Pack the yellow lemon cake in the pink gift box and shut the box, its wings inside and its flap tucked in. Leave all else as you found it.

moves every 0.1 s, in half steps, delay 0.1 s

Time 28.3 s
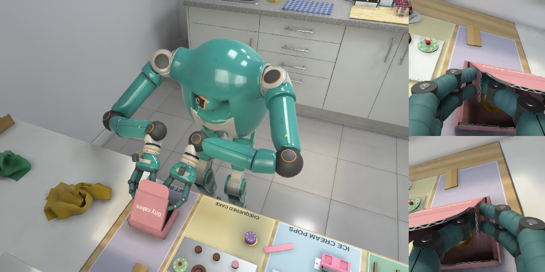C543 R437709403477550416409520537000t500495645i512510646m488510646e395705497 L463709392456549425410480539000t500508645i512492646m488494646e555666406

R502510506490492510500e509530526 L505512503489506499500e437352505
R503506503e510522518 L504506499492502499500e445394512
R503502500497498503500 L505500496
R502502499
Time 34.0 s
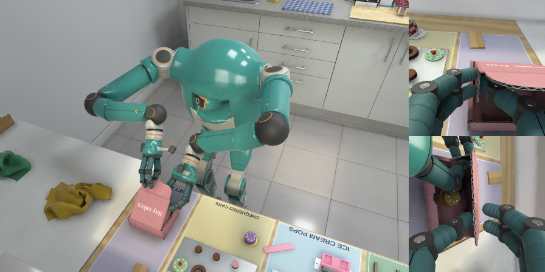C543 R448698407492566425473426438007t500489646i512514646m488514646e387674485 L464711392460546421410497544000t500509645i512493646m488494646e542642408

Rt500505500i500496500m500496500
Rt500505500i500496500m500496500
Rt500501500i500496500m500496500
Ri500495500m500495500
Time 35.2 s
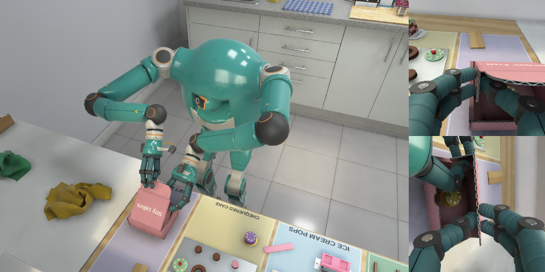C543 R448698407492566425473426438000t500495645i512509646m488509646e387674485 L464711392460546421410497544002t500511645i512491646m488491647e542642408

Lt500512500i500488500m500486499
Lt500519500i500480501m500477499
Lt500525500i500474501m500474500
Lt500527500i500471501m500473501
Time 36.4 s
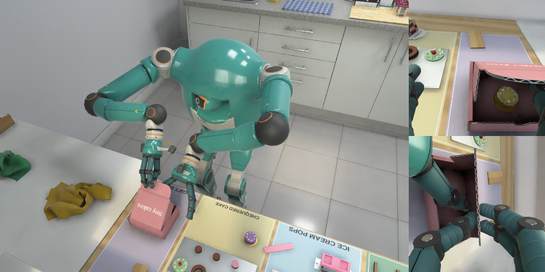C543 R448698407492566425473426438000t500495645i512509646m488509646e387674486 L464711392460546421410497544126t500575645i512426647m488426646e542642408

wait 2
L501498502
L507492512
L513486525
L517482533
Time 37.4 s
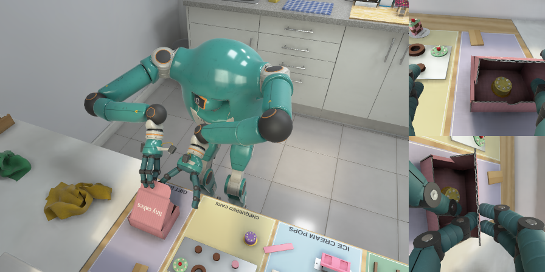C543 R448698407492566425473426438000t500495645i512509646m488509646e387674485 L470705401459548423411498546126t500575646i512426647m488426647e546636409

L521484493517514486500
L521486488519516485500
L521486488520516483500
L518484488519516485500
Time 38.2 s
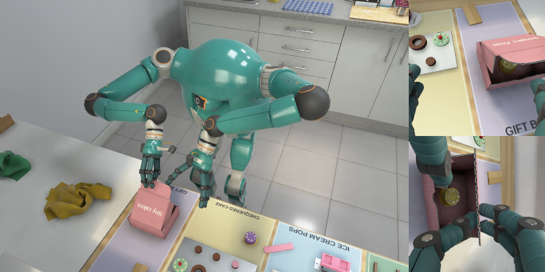C543 R448698407492566425473426438000t500495645i512509646m488509646e387674485 L478699398458575449424501565126t500575646i512426647m488426647e569621414

L511500485509526492500e533486512
L509504485505528496500
L506506485502528496500
L506508485500528497500
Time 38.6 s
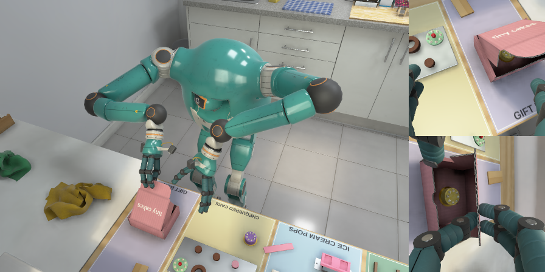C543 R448698407492566425473426438000t500495645i512509646m488509646e387674486 L480699395453579462438500578126t500575646i512426647m488426647e576620415

L503508485500530497500
L506508485500530497500
L504506483502528499500
L504508483502528499500
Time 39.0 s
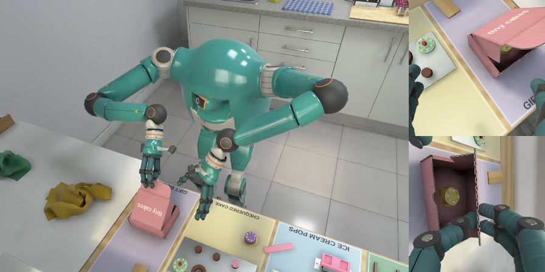C543 R448698407492566425473426438000t500495645i512509646m488509646e387674486 L481701392447581474456500590126t500575646i512426647m488426647e579621416

L503508485500530497500
L504508486499530498500
L503508485499528498500
L501510486500528500500
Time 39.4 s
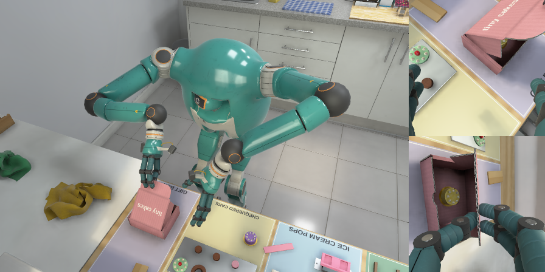C543 R448698407492566425473426438000t500495645i512509646m488509646e387674486 L482703389443581486477500597126t500575646i512426647m488426647e581625415

L495512488501530502500
L490516488501530504500
L484518490501528507500
L481520490501528507500
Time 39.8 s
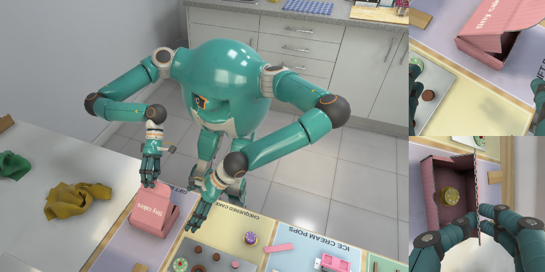C543 R448698407492566425473426438000t500495645i512509646m488509646e387674486 L480706386440580500498499600126t500575646i512426647m488426647e581635411

L478520489499528508500
L480520491500528510500
L480520491500528510500e476546486
L478520489502528509500e470542489
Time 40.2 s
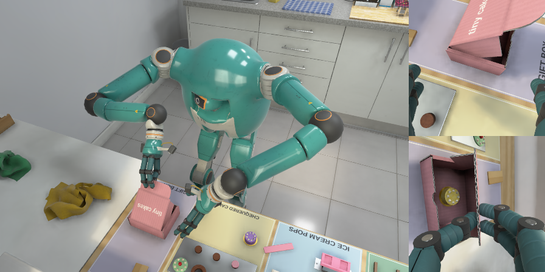C543 R448698407492566425473426438000t500495645i512509646m488509646e387674485 L476710385436576514519499598126t500575646i512426647m488426647e577646408

L477520491502526509500
L476524493501522507500
L476528499499518506500
L474528503498512504500
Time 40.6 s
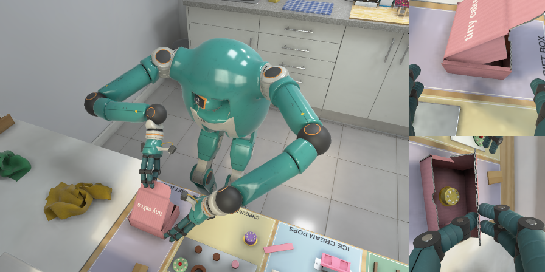C543 R448698407492566425473426438000t500495645i512509646m488509646e387674486 L471715383436572526537499593126t500575646i512426647m488426647e569655406

L472528507500506503500
L474526509
L476526509
L478526511
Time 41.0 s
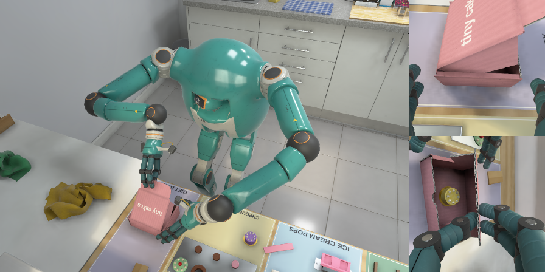C543 R448698407492566425473426438000t500495645i512509646m488509646e387674486 L465720385435571529541500591126t500575646i512426647m488426647e564659405

L481522508
L488512505
hold
hold
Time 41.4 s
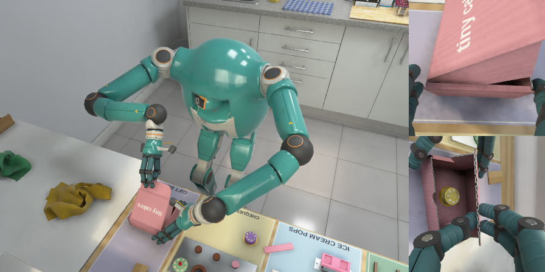C543 R448698407492566425473426438000t500495645i512509646m488509646e387674486 L462724386435571529541500591126t500575646i512426647m488426647e561661405

L501504507500498500500t500496500i500505500m500504500
L502508512500496500500t500488500i500512500m500512500
L502506509t500488500i500512500m500512500
Lt500490500i500511500m500511500
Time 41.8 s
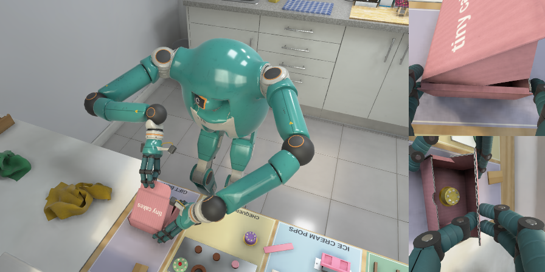C543 R448698407492566425473426438000t500495645i512509646m488509646e387674486 L462725388435571528539500592116t500567646i512434647m488434647e563661405

Rt500507497m500492497 Lt500493500m500498500
Lt500494500i500498500
Lt500504500i500502500m500504500
Lt500500502i500507502m500509501
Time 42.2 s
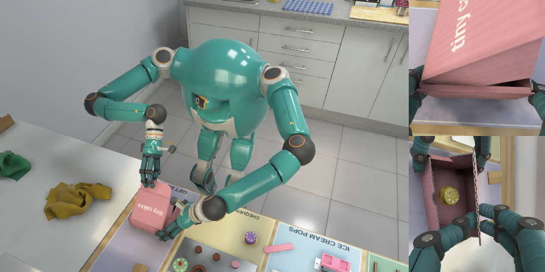C543 R448698407492566425473426438000t500495646i512509646m488509646e387674486 L462725388435571528539500592107t500560646i512437646m488435647e563661406

Lt500495502i500511501m500512501
Li500510501
Lt500490501i500511501m500511501
hold
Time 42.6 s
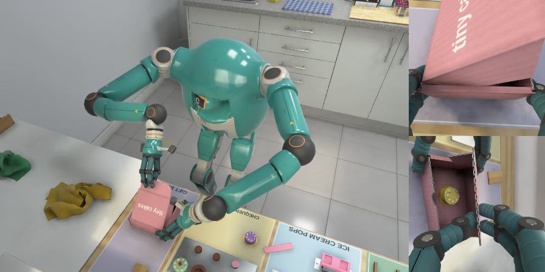C543 R448698408492566425473426438000t500495646i512509646m488509646e387674486 L462725388435571528539500592105t500562647i512440647m488440647e563661406

hold
Lm500511501
R503504500t500506497i500495498m500494497
R515512511502498499500t500502499i500498499m500498499
R529522525502494499500t500499500i500501500m500501500
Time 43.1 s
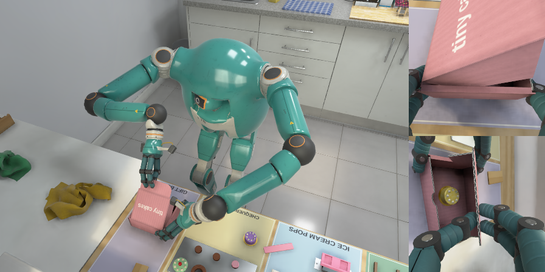C543 R448698408492566425473426438000t500494646i512509646m488510646e387674486 L462725388435571528539500592104t500561646i512440647m488440647e563661405

R536532528506494498500t500498500i500502500m500502500
R538538523512496495500t500497500i500504500m500503500e514514486
R537542516515498493500t500496500i500504500m500503500
R532542510518500493500t500493500i500505500m500504500
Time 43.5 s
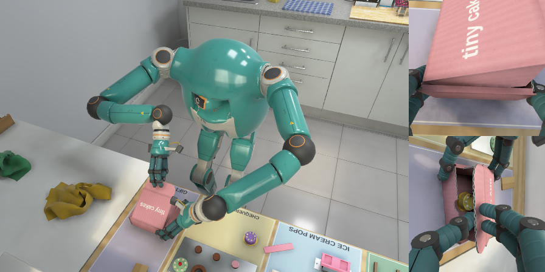C543 R456705413496570429474431433004t500491646i512512646m488513647e390678483 L462725388435571528540500592104t500562646i512441647m488441647e563661405

R524540507519500492500i500502501m500504500
R518536503521500491500m500503499
R513530500519500492500i500499500
R509526498518500493500
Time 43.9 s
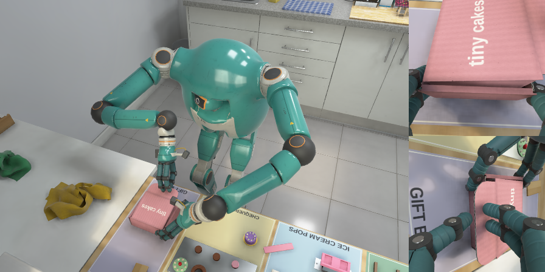C543 R461714415501580440470443424014t500485646i512515647m488518647e394681481 L462725388435571528539500592104t500562646i512441647m488441647e563661405

R504520499516500494500m500499500
R502516499516500494500
R499514498515500493500m500498500
R497514497513500494500m500497500
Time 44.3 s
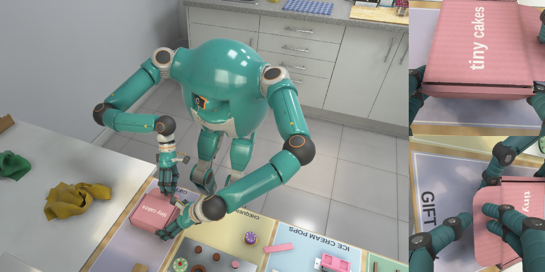C543 R462718415504587450467454417014t500485646i512514646m488519646e395682480 L462725388435571528539500592104t500562646i512441647m488441647e563661405

R497514497513500494500
R498512494513500494500m500496500
R498512494512500495500
R498510494510500497500m500499501
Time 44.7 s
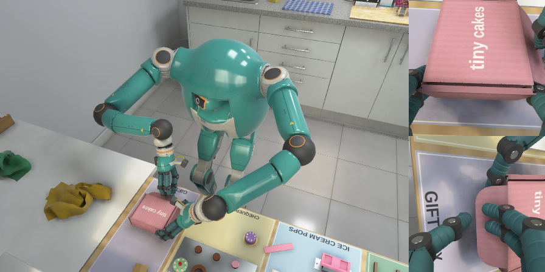C543 R462720414508591459466463413012t500485646i512514646m488515646e396682479 L462725388435571528539500592104t500562646i512441647m488441647e563661405

R497508497506500498500
Rm500503502
Rm500504502
Rm500505502
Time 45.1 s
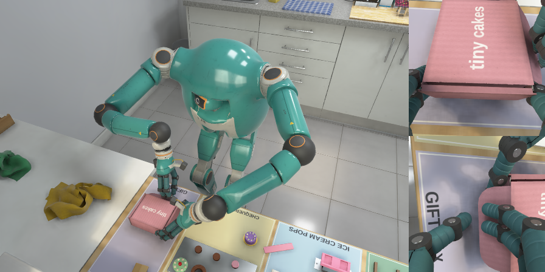C543 R462721414510592462466467412011t500485646i512514646m488513645e396682479 L462725388435571528539500592104t500562646i512441647m488441647e563661405

Rt500504500i500496500m500499502
R497502500493500504500t500504498i500498499m500500501e495496504
R500500503485500507500t500512495i500491497m500494498e494498508
R502500506481500508500t500519491i500485494m500487495
R504498507478500508500t500518491i500486494m500487494
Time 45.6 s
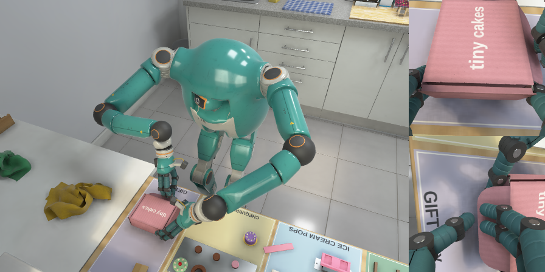C543 R462720414506589455467460415000t500493643i512509645m488509645e395682480 L462725388435571528539500592104t500562646i512441647m488441647e563661406

R502498506478500508500t500510495i500491497m500492497
R502500506478500508500t500490504i500506503m500506503
R502502506476500509500t500490505
R503500503478500511500m500505503
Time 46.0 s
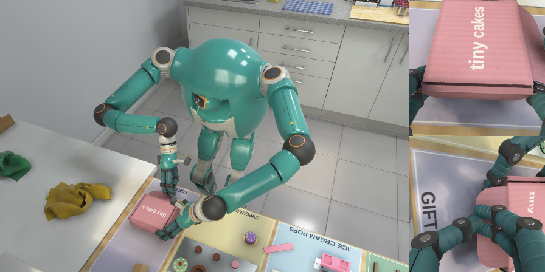C543 R462720416501581441469444423000t500495642i512506645m488506644e394685482 L462725388435571528539500592104t500562646i512441647m488441647e563661406

R503500503479500509500m500504502
R503502503478500508500e499510506
R503502503481500508500m500502501
R503500503485500507500m500502501
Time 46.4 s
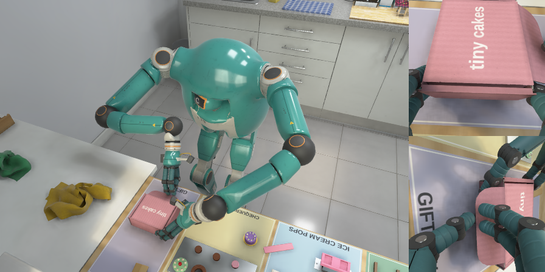C543 R462720416496570428474430434004t500489646i512510646m488510646e395688483 L462725388435571528539500592104t500562646i512441647m488441647e563661405

R501500502490500503500
hold
hold
hold
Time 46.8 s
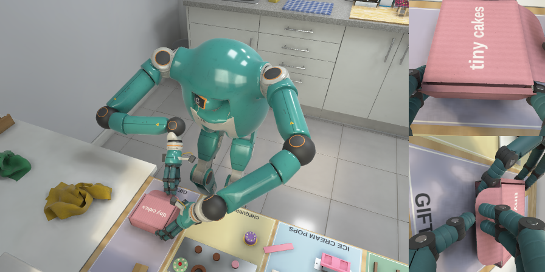C543 R463720416494565424475425438004t500489646i512510646m488511647e395689484 L462725388435571528539500592104t500562646i512441647m488441647e563661405

R501506502495500504500
R503510503487502506500
R503510503485502507500m500499500
R501508502487502506500
R502504499488502505500m500498499
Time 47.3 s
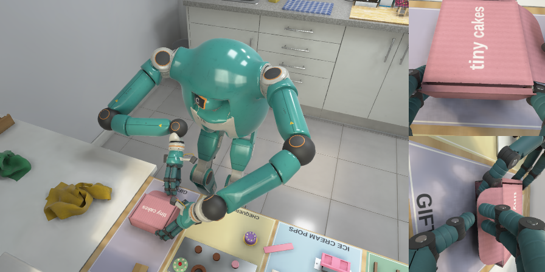C543 R463721416491558419478419445005t500489646i512510646m488512647e396692484 L462725388435571528539500592104t500562646i512441647m488441647e563661406

R499500496487500506500m500497499
R498496494487500506500
R498496494487500506500e500500500
R499496496488500505500
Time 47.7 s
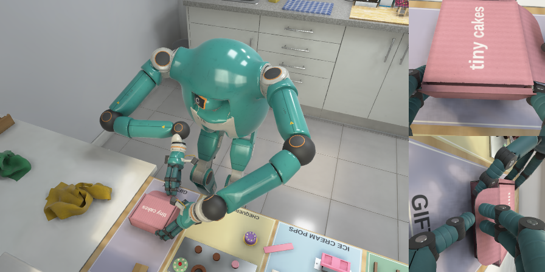C543 R462721415488549414480414454004t500489646i512510646m488510647e397694485 L462725388435571528539500592104t500562646i512441647m488441647e563661406

R498494494488498505500
R495480491488498505500
R493464485488498505500m500501500
R492464484487500506500
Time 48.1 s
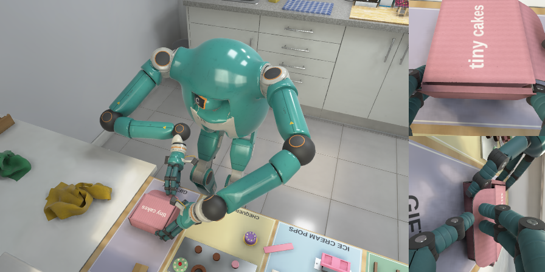C543 R462718414487541410484409461004t500488646i512510646m488509646e396693485 L462725388435571527539500592104t500561646i512441647m488441647e563661406

R492472481485500507500t500501499
R492484481485500507500e497492497
R492492481487500506500e496494498
R491500479491500502500t500502499e497498500
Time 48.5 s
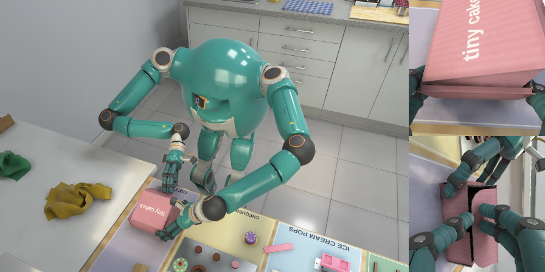C543 R461712410486530406489405471005t500487646i512510646m488510646e396692484 L462725388435571527539500592104t500561646i512440647m488440647e563661406

R489504478m500501501
R490502482504500499500t500501500
R494500487507500496500
R495500491509500495500
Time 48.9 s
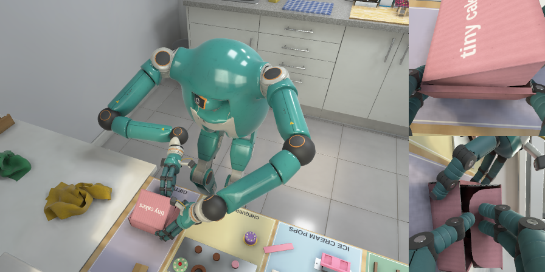C543 R459712406486530406488405472003t500489645i512510646m488509646e395691484 L462725388435571527539500592104t500561646i512440647m488440647e563661405

R496502493510500497500m500503501
R498500494
hold
Rm500502501
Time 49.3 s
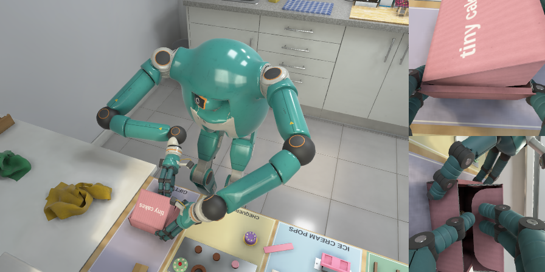C543 R458712405486535407487407467004t500489645i512510646m488510646e395689484 L462725388435571528539500592104t500561646i512440647m488440647e563661405

hold
R500500500502500499500t500495500i500505500m500507501
R500498503507500496500t500490500i500510500m500514501
R498496507515500493500m500515501
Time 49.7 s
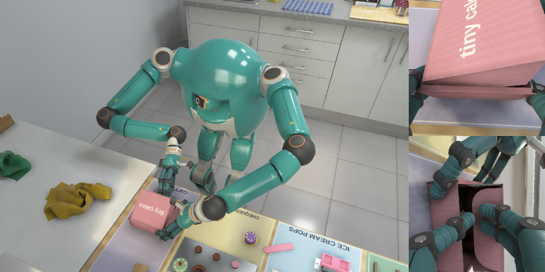C543 R458713405487536408486407466008t500487645i512512646m488512646e395689484 L462725388435571528539500592104t500561646i512440647m488440647e563661405

R497492513524498491500m500513500
R499490514530498489500m500509500e488464495
R499486514531500487500e490460490
R499482514533500486500m500502501e491462492
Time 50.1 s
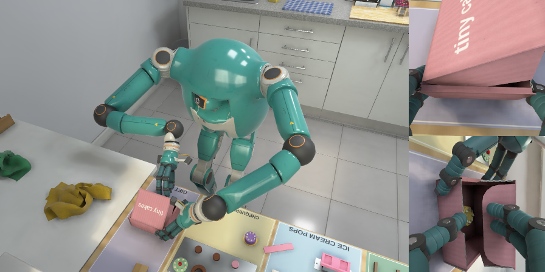C543 R458711409491553416480416449026t500479645i512520646m488526646e393682483 L462725388435571528539500592104t500561646i512440647m488440647e563661405

R496478514533500486500m500500501e492462494
R495474509531502487500m500498500
R491470502531502487500m500497500
R491466495531500487500m500496500
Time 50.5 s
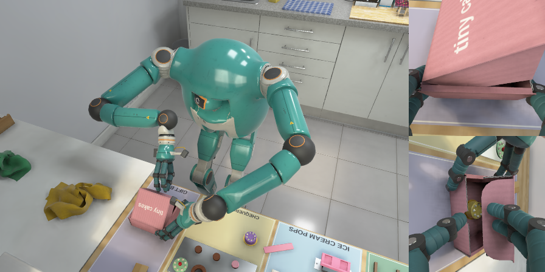C543 R458706412497572431473433431026t500479645i512520646m488525647e391674481 L462725388435571528539500592104t500561646i512440647m488440647e563661405

R488462489531500487500m500496500
R486462483533500486500m500496500
R481464474533500486500 L500500500
R478470467528498487500
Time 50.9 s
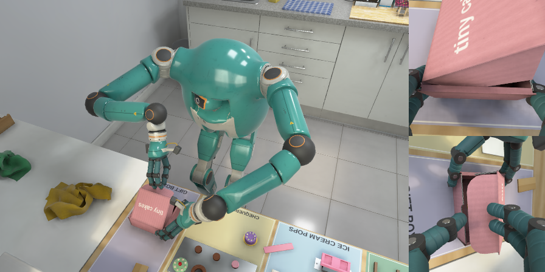C543 R455698409505587450467454417024t500479645i512520646m488521647e392666478 L462725388435571528539500592104t500561646i512440647m488440647e563661405

R479478468522500489500
R484484477516500492500
R493490488509500495500
hold
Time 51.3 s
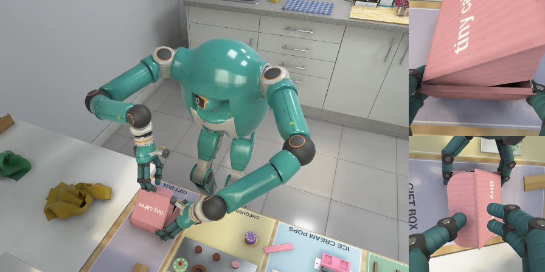C543 R451694404512593465465471411024t500479645i512520646m488520647e395663475 L462725388435571528539500592104t500561646i512440647m488440647e563661405

hold
hold
R502520506
R506538511
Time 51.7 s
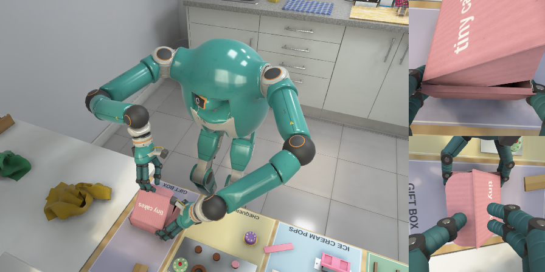C543 R452695404512593465465471411024t500479645i512520646m488520647e394664475 L462725388435571528539500592104t500561646i512440647m488440647e563661405

R505540509497500503500e494516508
R505534506495500507500
R503522503494502508500
R501514502492500506500
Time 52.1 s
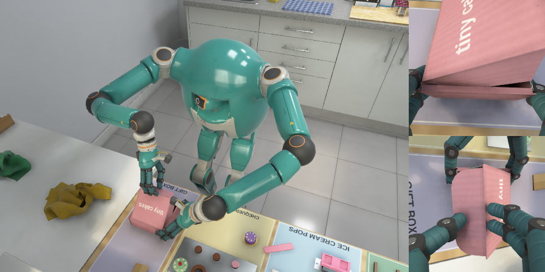C543 R452702405508592462465467412024t500479645i512520646m488520647e394667476 L462725388435571528539500592104t500561646i512440647m488440647e563661405

R500510500489500506500
R500508500489502506500
R500508500489502506500
R500508500489500506500
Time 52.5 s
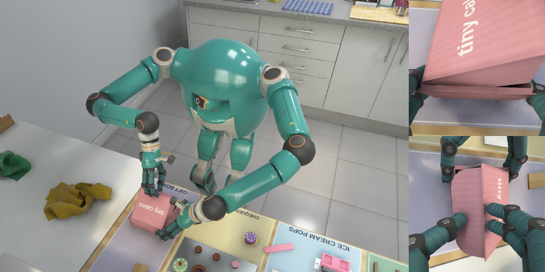C543 R452704405504589455466458416024t500479645i512520646m488520647e393669477 L462725388435571528539500592104t500561646i512440647m488440647e563661405

R500508500489500506500m500500499
R500508497491502508500t500500501
R499510496491502508500
R499510496491502508500
